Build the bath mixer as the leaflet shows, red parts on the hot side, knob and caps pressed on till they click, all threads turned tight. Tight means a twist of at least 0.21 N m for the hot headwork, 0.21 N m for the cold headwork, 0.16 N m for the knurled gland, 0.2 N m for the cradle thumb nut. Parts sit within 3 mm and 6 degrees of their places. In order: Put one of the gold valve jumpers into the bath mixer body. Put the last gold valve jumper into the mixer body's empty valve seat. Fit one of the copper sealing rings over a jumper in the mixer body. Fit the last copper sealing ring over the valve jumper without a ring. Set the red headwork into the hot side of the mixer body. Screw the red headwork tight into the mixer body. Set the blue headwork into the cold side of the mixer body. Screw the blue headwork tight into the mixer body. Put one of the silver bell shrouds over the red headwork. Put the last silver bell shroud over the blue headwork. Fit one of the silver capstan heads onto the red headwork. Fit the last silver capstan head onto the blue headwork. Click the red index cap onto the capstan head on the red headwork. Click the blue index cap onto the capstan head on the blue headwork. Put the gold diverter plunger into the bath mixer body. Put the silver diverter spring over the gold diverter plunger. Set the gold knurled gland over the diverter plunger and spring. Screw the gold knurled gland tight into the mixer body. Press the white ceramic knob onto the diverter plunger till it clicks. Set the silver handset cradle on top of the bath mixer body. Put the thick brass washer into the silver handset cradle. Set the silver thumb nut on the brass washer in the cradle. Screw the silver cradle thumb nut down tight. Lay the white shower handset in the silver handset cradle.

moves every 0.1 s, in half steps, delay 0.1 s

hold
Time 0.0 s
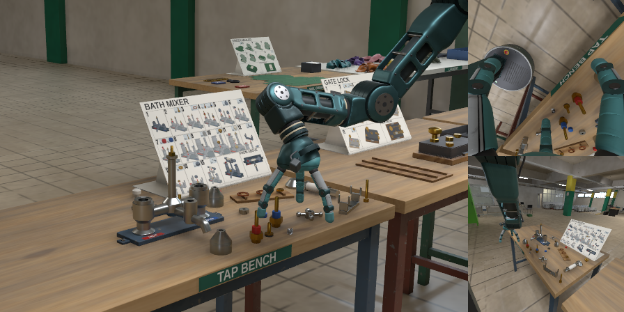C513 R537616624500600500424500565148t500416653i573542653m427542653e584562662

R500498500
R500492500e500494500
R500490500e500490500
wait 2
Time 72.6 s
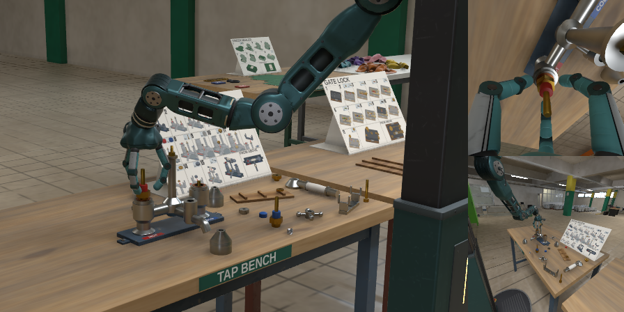C513 R448614662502600495569495428048t500468652i528516652m472516652e523564642

R501510497505500502500
R501512497508500504500
R504512499
R522508503503500501500
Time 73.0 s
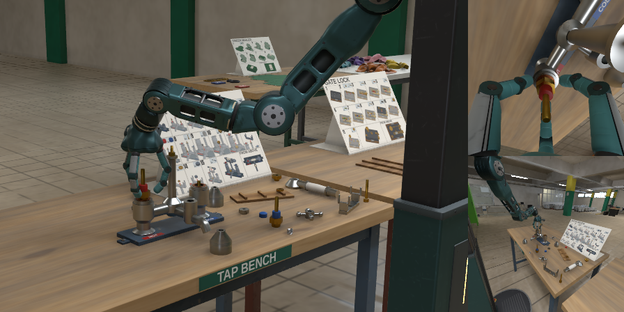C513 R448617662501600499569499427048t500468652i528516652m472516652e525565641

R532504514503500501500
R504502535
R460500542
R435498502
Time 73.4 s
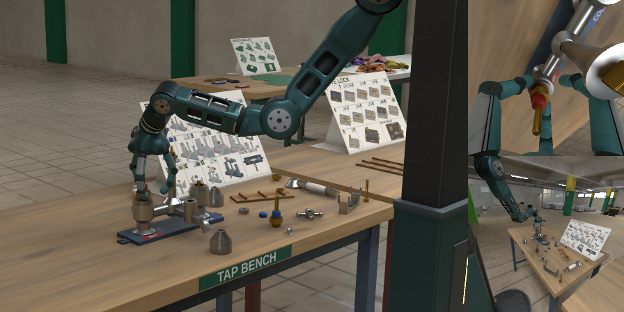C513 R450618666500600500569500428052t500468652i528516652m467519654e528568641

R442502450m508495498
R498502427
R556500436i496497500m502499500
R578500492i490494498
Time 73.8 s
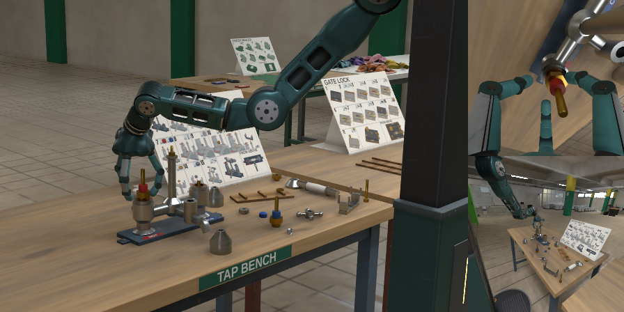C513 R445618658501600500569500428052t500468652i533519653m473516652e521562639

R561498553i496498499
R509504580t500509499i499499500
R450502562t500508499m499500500
R424500501t500502500
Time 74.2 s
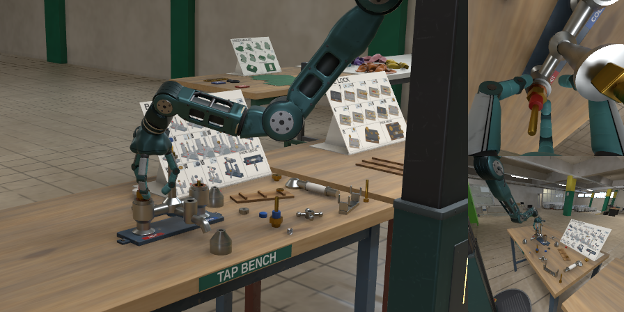C513 R452618666500600499569499428051t500468653i527516652m468519654e529569641

R436500450m509495498
R496502423t500499500m506496498
R555500434m502499499
R578500492i489494498
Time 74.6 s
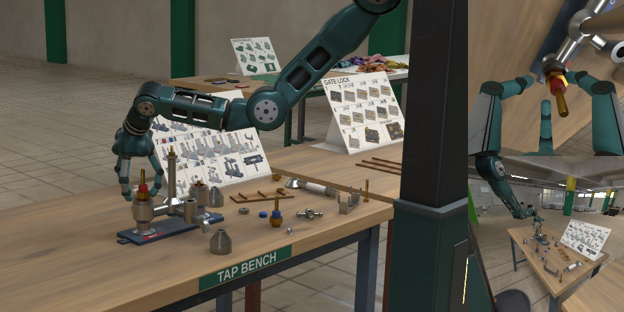C513 R445618658501600500569499428051t500469653i533519654m473516652e521562639

R563498554i496498499
R512504583t500507498
R450502562t500508498
R424498501t500502499i501500500
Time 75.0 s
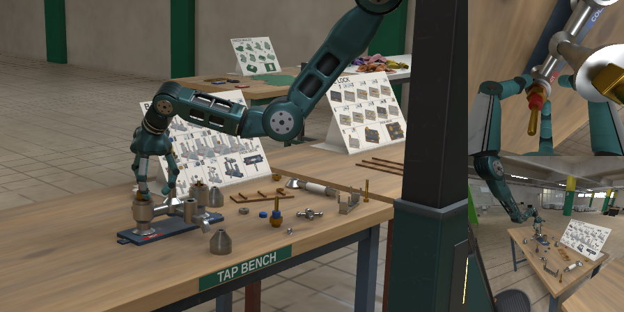C513 R452618666500600499569499428051t500468653i527516652m468519653e529569641

R438500450m509495499
R497504425t500499500m506497499
R555500434m502499500
R578500492i490494498
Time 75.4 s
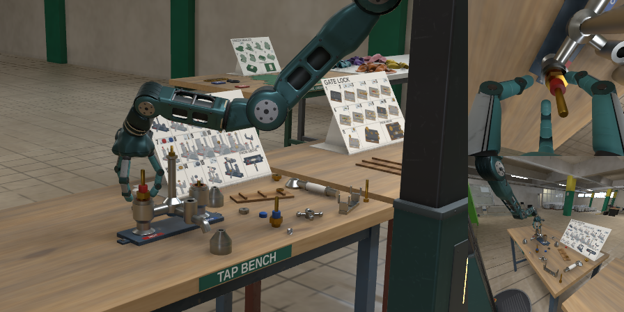C513 R445618658501600500569499428051t500469652i533519653m473516652e521562639

R563498554
R511504581t500508499i499499500
R450502562t500508499
R424500501t500502500
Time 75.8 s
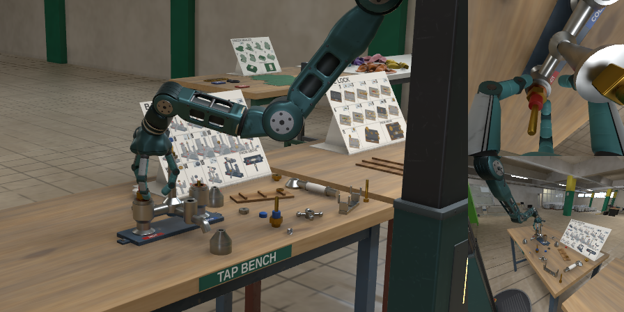C513 R452618666500600499569499428051t500468652i527516652m468519653e529569641

R438500450
R496502423t500499500m506497499
R555500434m501499500
R578500492i489494498
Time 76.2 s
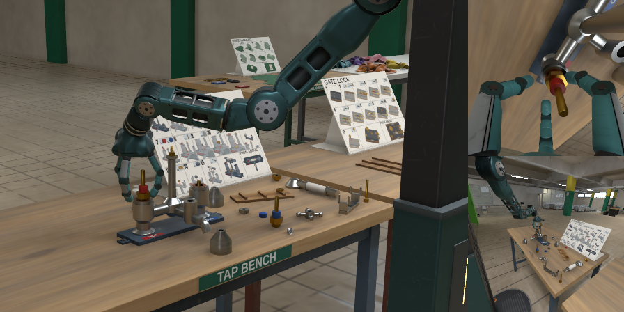C513 R445618658501600500569499428051t500469652i533519654m473516653e521562639

R563498554i496498499
R512504583
R450502564t500508498i501500500
R425500503t500502500
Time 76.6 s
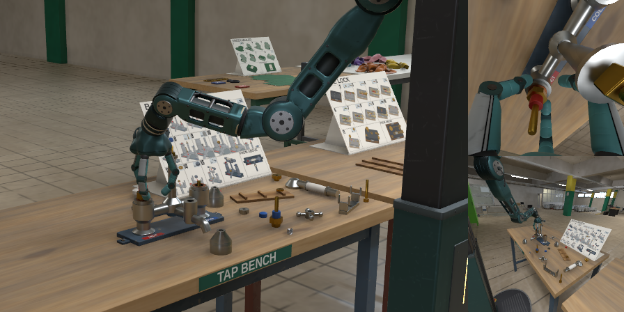C513 R451618666500600499569499428051t500467653i527515652m468519654e529569641

R438502450m509495498
R498502422t500499500
R555500434
R578500492i490494498
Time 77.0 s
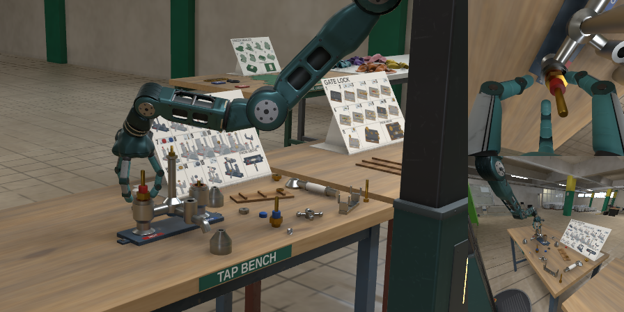C513 R445619658501600500569499428051t500468652i533519654m473516652e521563639

R563498554m499500500
R512504583t500508499i499499500
R450502562t500509498
R424498501t500502500
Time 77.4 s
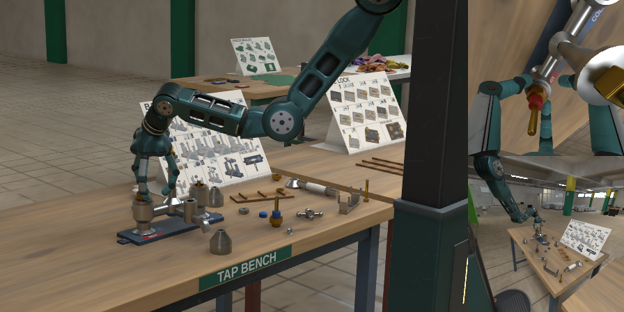C513 R452619666500600499569499428051t500468653i527516652m467519653e530569641

R435500449m509495498
R496502423m506496499
R555500434t500499500m502499500
R578500492i489494498
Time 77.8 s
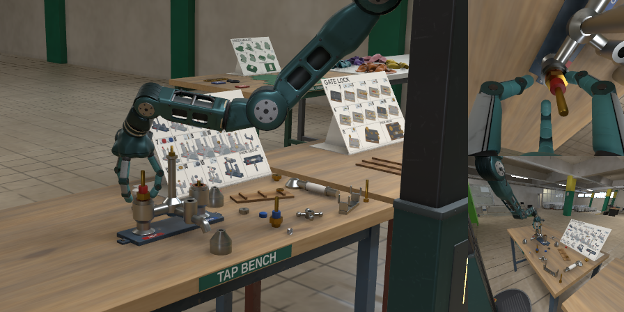C513 R445619658501600500569499428051t500469653i534519654m472516652e521562639

R563500554i496498499
R512504583
R450502564t500508498
R425498503t500502500i501500500
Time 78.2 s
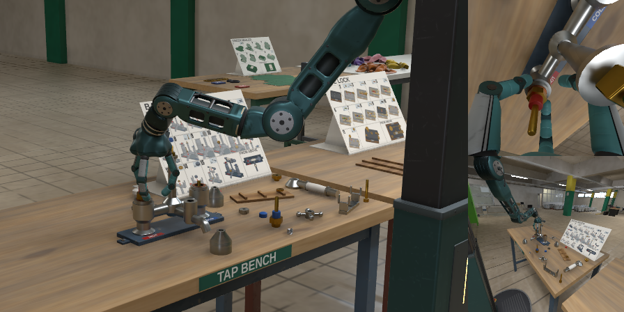C513 R451619666500600499569499428051t500467653i527516652m467519654e530569641

R438500450m509495498
R498502422m506497498
R555500434m502499499
R578500492i489494498
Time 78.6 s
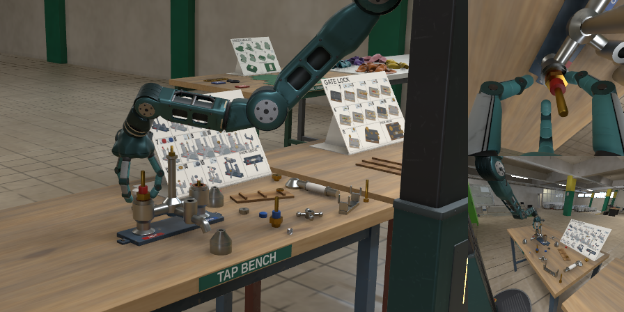C513 R445619658501600500569499428051t500468653i533519653m473516652e521562639

R562500555i496498500
R512504583i499499500
R452502561t500508498
R424498501t500502499
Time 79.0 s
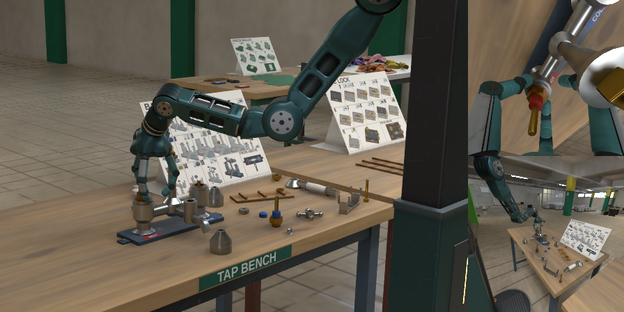C513 R452619666500600499569499428051t500468653i527516653m467519653e530569641

R436500450m509495499
R497502425t500499500m506497499
R555500434m502499500
R578500492i490494498
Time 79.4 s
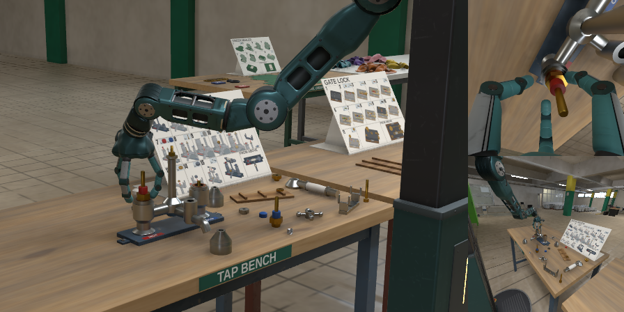C513 R445619658501600500569499428051t500469652i533519654m473516652e521562639

R562500555i496498499m499500500
R511504581
R452502561t500508498
R434498504t500502500i501500500
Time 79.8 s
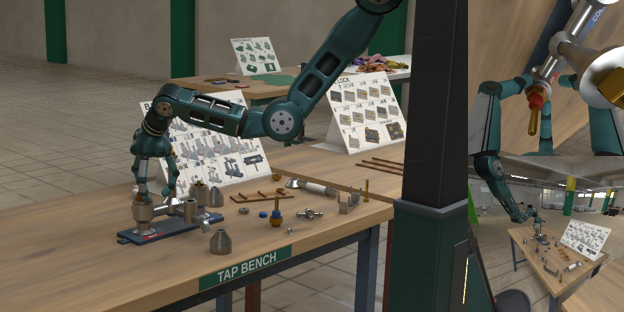C513 R452619666500600499569499428051t500467652i527516652m468519653e529569641

R449500458m509495498
R493502456t500499500m507496498
R529500486t500499500m502499500
R534498501i494497499
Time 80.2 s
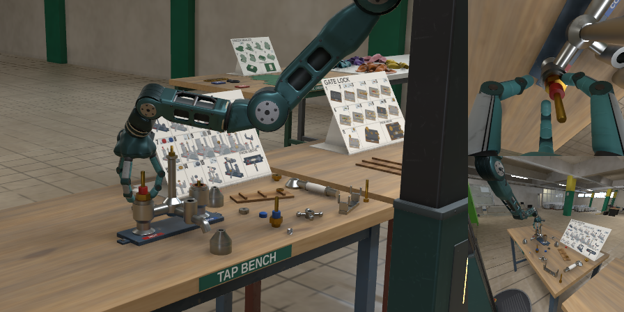C513 R445619662501600500569500428050t500469652i531518653m472516652e522563640

hold
Ri499499500
hold
hold
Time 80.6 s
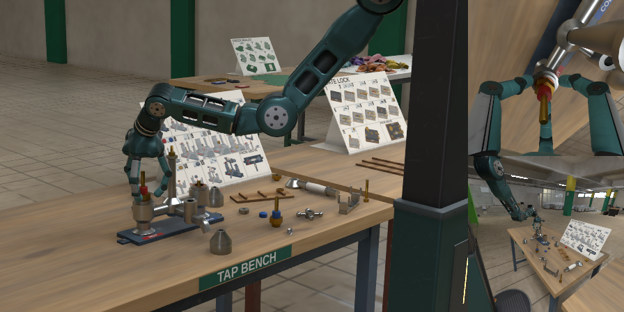C513 R448619662500600500569500427047t500468652i527516652m472516653e526566640

hold
R503500501t500502499i497498499m503498499
R503500501500496500500t500509497i488493496m512493496
R500502500500476500500t500503499i496498499m504498499
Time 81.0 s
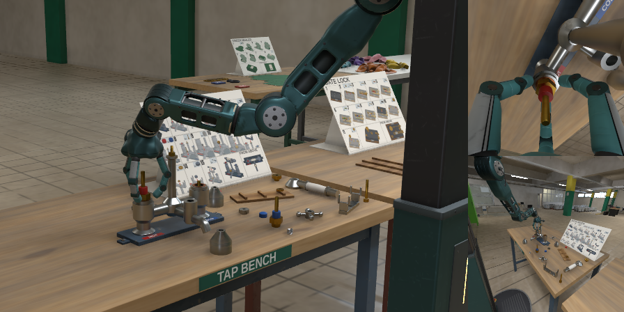C513 R448619662500600500569500428045t500469652i526515652m474515652e525566640

R498502501500456500500t500510497i488493495m512493495
R500502500500444500500t500496502i506503502m495503502
R500498500500446500500
R501498502499466503500i508505503m492505503
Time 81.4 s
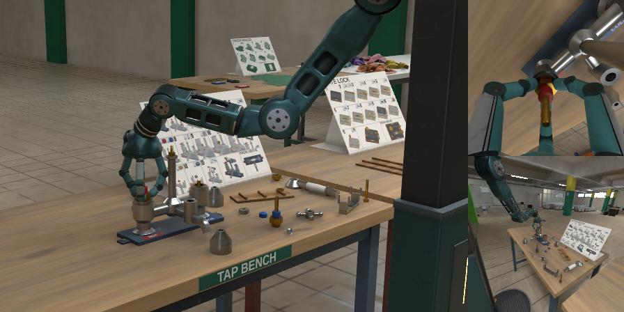C513 R448619662500600500588500453032t500475651i521512650m480512650e528568641

Ri504502502m496502502
R500502500500498500500
hold
Rm500500499
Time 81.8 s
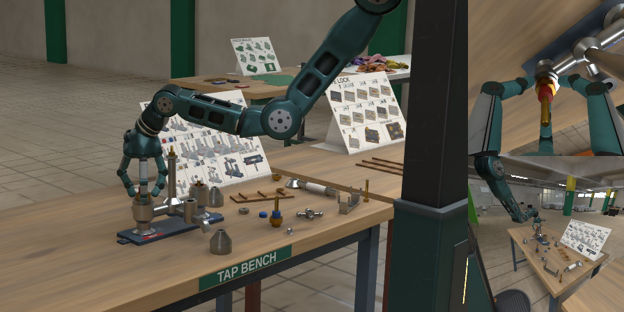C513 R448619662500600500593500462044t500470652i526515653m474515653e529568642

Rt500503500i496498499m504498499
Rt500505500i494497499m505497499
hold
Rt500505500i496497500m504498500
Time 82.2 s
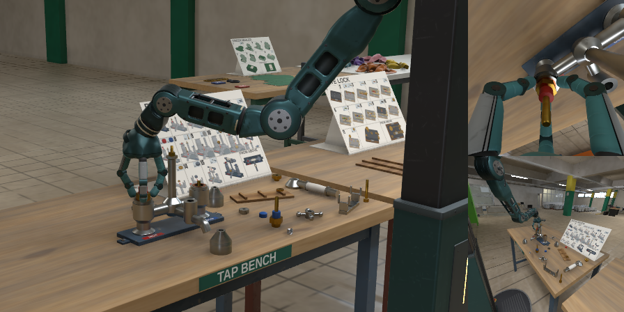C513 R448619662500600500592500462036t500474652i523513652m477513652e529568642

Rt500505500i496498500m503498500
Rt500505500i496498500m503498500
Rt500505500i496498500m504498500
Rt500504498i494497497m505497498
Rt500513493i482490490m517490491
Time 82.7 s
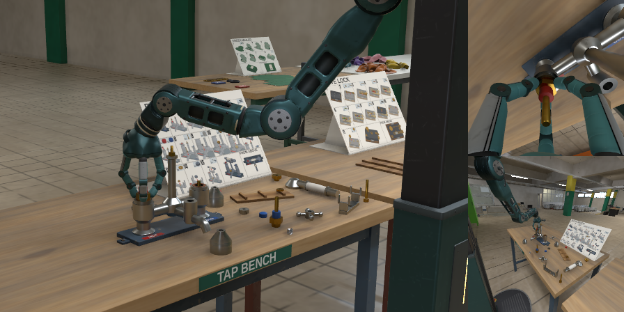C513 R448619662500600500592500462029t500478653i520511653m480511653e529568642

Rt500522488i472484482m526485483
R502498499500502500500t500518491i478487487m521488487
R502498499500510500500t500519490i476486485m524486485
R502498499500518500500t500522489i474485483m526485483
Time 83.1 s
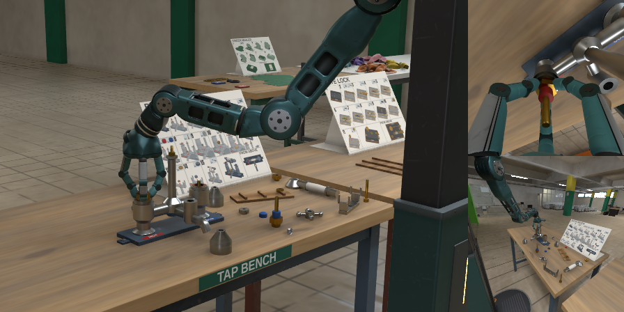C513 R448619662500600500592500460025t500480652i518510652m482511651e529568642

R502498499500522500500t500520489i475486484m525486484
R504498499500526500500t500521489i474485483m526485483
R503498497500534500500t500524487i471483480m528483480
R501498497500544500500
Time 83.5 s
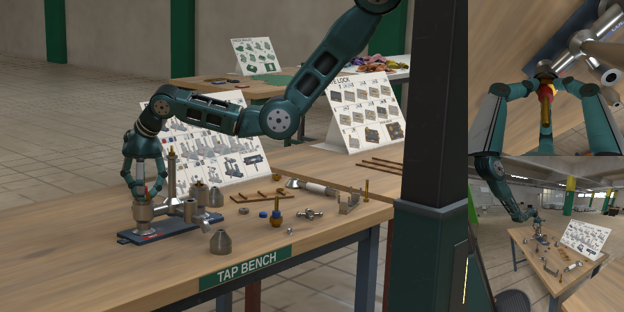C513 R448619662500600500584500446024t500480652i518510651m482510651e528568641

R502498499500548500500
R504496499500550500500
R501498497500550500500
R502498499500548500500
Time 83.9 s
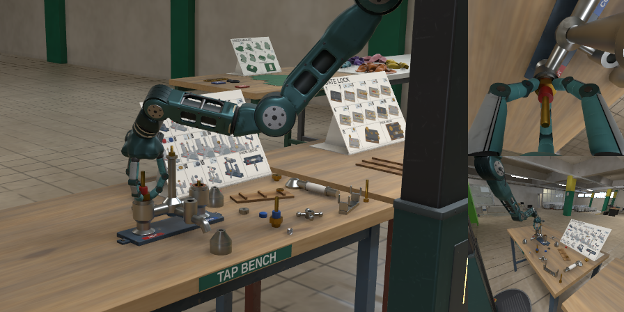C513 R448619662500600500562500421024t500480652i517510651m482510651e525566640

R502496499500532500500
hold
hold
Rt500518491i478487487m522487487
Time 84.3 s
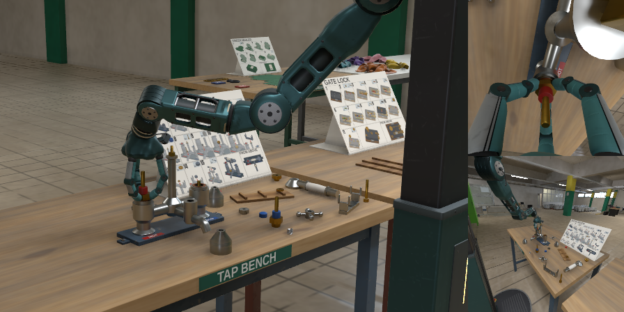C513 R448619662500600500548500412024t500480652i517510651m482510651e522564639

Rt500506497i492495496m508495496
Rt500499500i501500500m499500500
Rt500499500
R502498499t500499500i501501500m499501500
Rt500499500i501501500m499501500
Rt500495500i506503500m495503500
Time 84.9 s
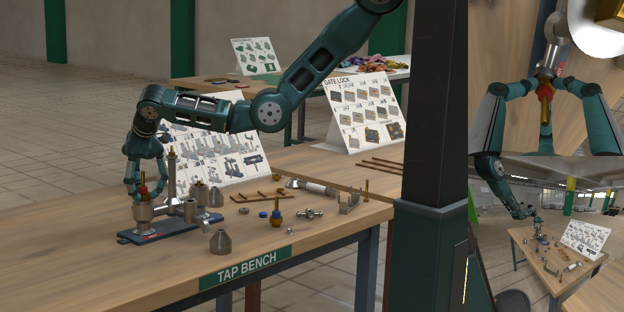C513 R448619662500600500547500412029t500477652i519511652m480511652e522564639

Rt500494500m494503500
Rt500494500i505503500m496502500
Rt500497500
hold
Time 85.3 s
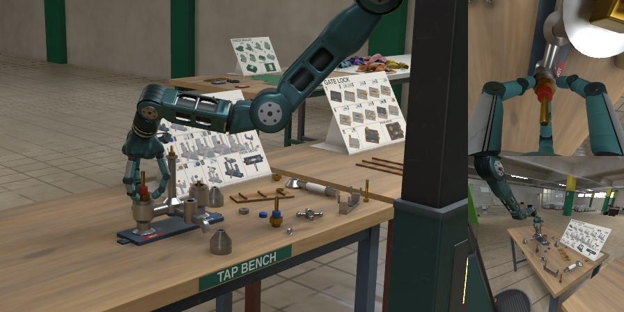C513 R448619662500600500546500411040t500471652i524514652m475514652e522564639

Rm499500500
R500496500
R500472500
R500442500
R500418500
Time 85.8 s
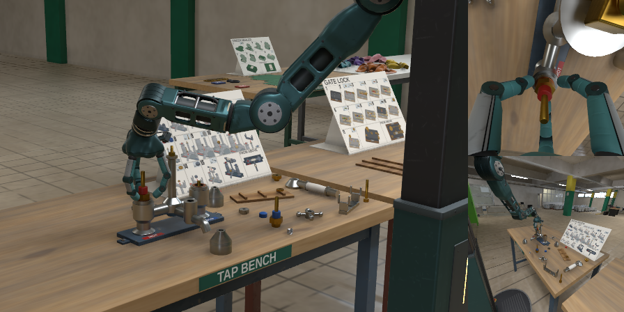C513 R448617662500600500546500411043t500470652i525515652m475515652e522564639

R506410498499502498500
R528422496497506499500
R556440495497510499500
R586458497499512498500
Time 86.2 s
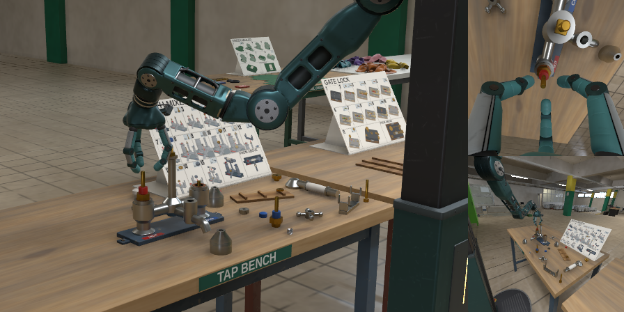C513 R450600661500600500545500411043t500470652i525515652m474515652e521563639

R604468500499514498500
R612482505499516498500
R611492510499516498500
R612502516499518498500
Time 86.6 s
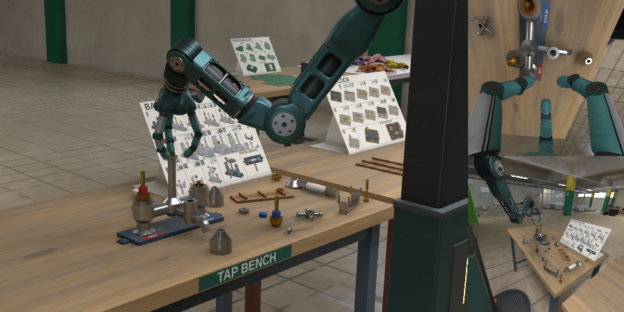C513 R470592661499600499536500407043t500470652i525515652m474515652e532571638

R612512522499520498500
R609520527499522498500
R606528531499526498500
R602536536502528499500
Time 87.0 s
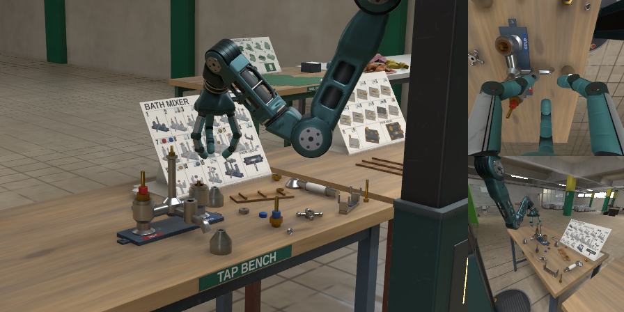C513 R493594666499600499522499403043t500470652i525515652m474515652e548578639

R597544540502530499500
R589554543499532498500
R583562543499534498500
R575570544501534497500
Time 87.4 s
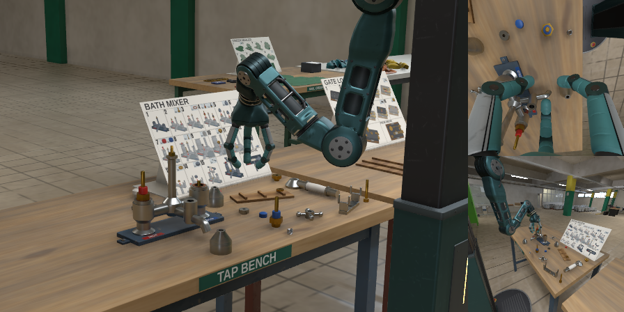C513 R513603674498600499501499400043t500470652i525515652m474515652e565582637

R568574542501532497500
R556566533501528497500
R544554523501524497500
R525530512
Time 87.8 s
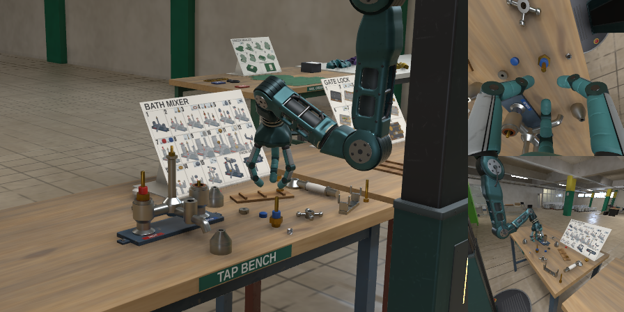C513 R528617682499600499478499403043t500470652i525515652m474515652e577583633

R508510506502504499500
hold
hold
R497508499t500502500i498499500m501499500
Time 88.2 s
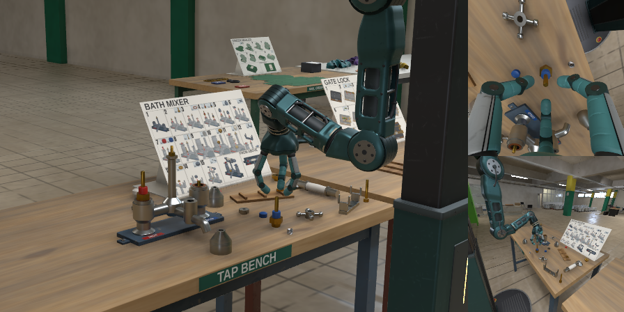C513 R531621684500600500472500404043t500470652i525515652m474515652e578583632

R497516499t500503499i497498499m503498499
R497526499t500513495i484491493m516491493
R500534500t500503501i498499501m502499501
R500546500t500509497i489494496m510494496
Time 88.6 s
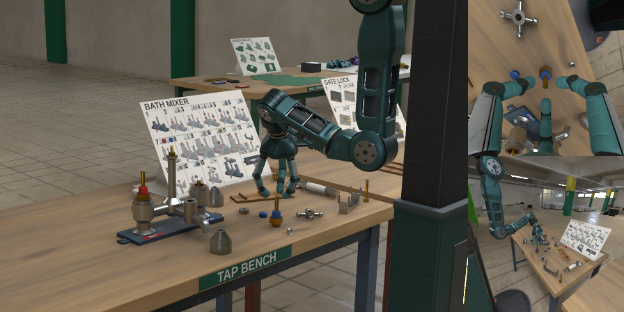C513 R531624684500600500472500404034t500474651i521512651m478512651e579583631

R500552500t500495503i507504504m494504504
R500550500i505503502
R500540500
R500522500t500498501
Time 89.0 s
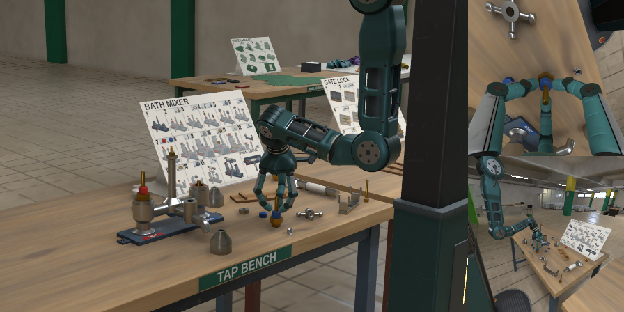C513 R531635684500600500472500404029t500476652i519511651m481511651e580583630

R499508498
hold
hold
Rt500503500i498499500m502499500
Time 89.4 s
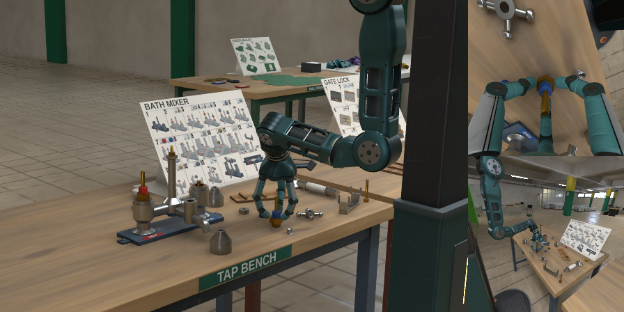C513 R531638684500600500472500404035t500474653i522513652m478513652e581583630

Rt500505500i496498500m504498500
Rt500505500
Rt500505500i496498500m504497500
Rt500505500i496498500m504497500
Rt500505500i496498500m504497500
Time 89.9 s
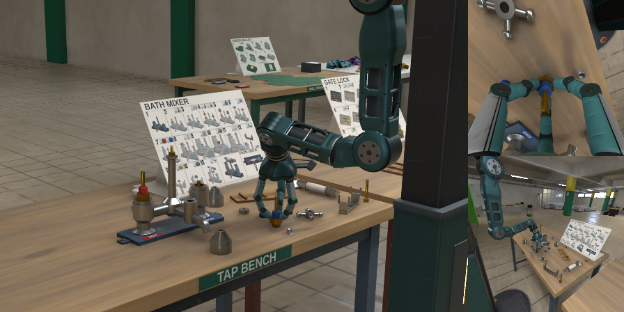C513 R531638684500600500472500404026t500479653i519511652m481511652e581583630

Rt500503500i496498500m504497500
Rt500500499i496498500m501500500
Rt500504498i496498498m505497498
Rt500511495i489494494m513493493
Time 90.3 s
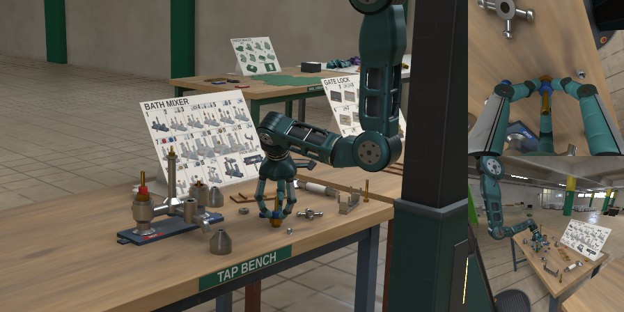C513 R531637684500600500472500404021t500482653i516509653m483510653e581583630

Rt500514494i485491491m516491491
hold
hold
hold
R499482503
